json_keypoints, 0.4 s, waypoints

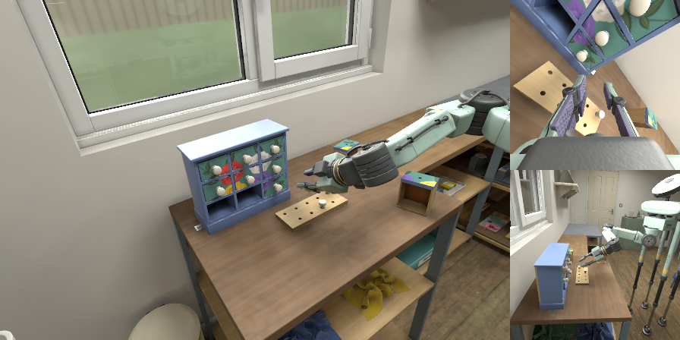R 813 19 115, 78 -31 -54, 16 -74 65, 30. Base. Camera 478 603 528, 59 -65 -48, -77 -63 -10
{"arm": {"points": [718.9, 56.2, 179.8, 808.9, 37.9, 98.7, 817.0, 1.1, 131.3]}, "base": [0.0, 0.0, 0.000]}

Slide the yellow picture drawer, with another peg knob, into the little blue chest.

{"arm": {"points": [748.1, -8.5, 200.5, 795.5, -11.0, 87.6, 813.6, -53.1, 107.1]}, "base": [0.0, -0.3, 0.000]}
